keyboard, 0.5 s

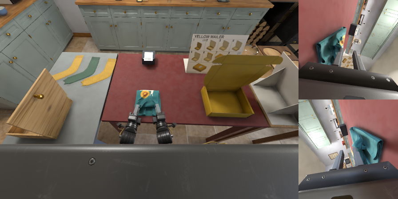R 52 665 323, -15 18 97, -1 98 -18, 28. L -77 664 317, 19 17 97, 0 -98 17, 28. Base. Head 0 60. Camera 745, 0 87 50, 100 0 0

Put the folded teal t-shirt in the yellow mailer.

R> d5 r5 s37 k3 L> a7 r4 s35 k3
